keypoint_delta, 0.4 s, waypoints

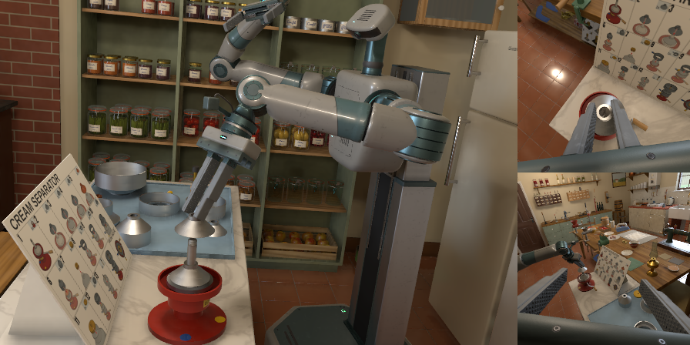R -37 4 1613, -35 32 -88, -86 27 44, 128. L -91 363 939, -38 85 -36, -70 -1 72, 27. Base. Camera 601, 3 28 96, 100 -9 0

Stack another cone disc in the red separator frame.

R500500500500500500500500500 L496528481511500485500499501 B500500500
